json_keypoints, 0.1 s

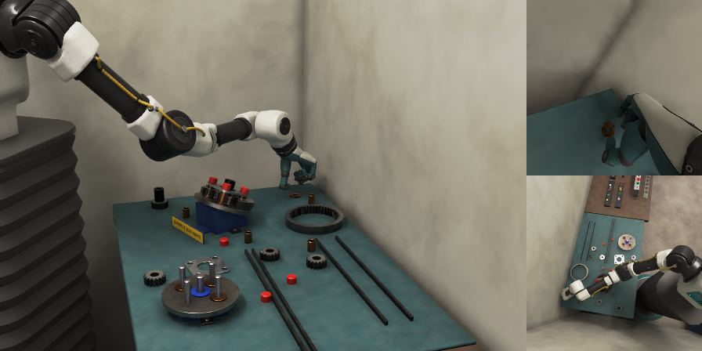R 541 -517 872, -2 1 -100, 92 -38 -3, 24, tips 16 20 107, 17 74 108, 6 43 74, -10 40 66, -22 39 59. Base. Camera -1059 -1016 1491, 89 33 -33, 34 -94 -1
{"arm": {"points": [543.7, -518.2, 992.4, 520.4, -509.0, 873.0, 561.1, -525.9, 871.9], "thumb": [16.3, 19.6, 106.7], "index": [16.5, 74.0, 107.8], "middle": [6.3, 43.3, 74.3], "ring": [-9.7, 40.0, 65.9], "little": [-21.5, 39.4, 59.3]}, "base": [0.0, 0.0, 0.000]}

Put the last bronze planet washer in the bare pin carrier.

{"arm": {"points": [543.4, -517.9, 972.2, 520.1, -508.7, 852.8, 560.9, -525.7, 851.7], "thumb": [16.2, 19.4, 106.7], "index": [16.6, 74.1, 107.8], "middle": [6.3, 43.3, 73.8], "little": [-21.3, 39.4, 59.4]}, "base": [0.0, 0.1, 0.000]}
